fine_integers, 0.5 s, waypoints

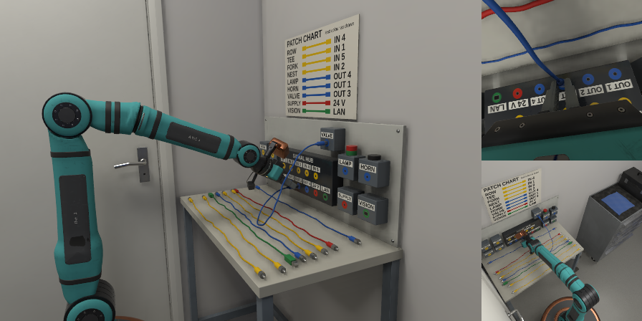R 770 -75 93, 80 -7 -59, 9 100 0, 12. Camera 63 -1054 406, 45 88 -18, 89 -46 -3
76979,-7451,9286,951,22064,-518,1245

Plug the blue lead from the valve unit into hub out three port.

78326,-7569,9277,958,22044,-524,0
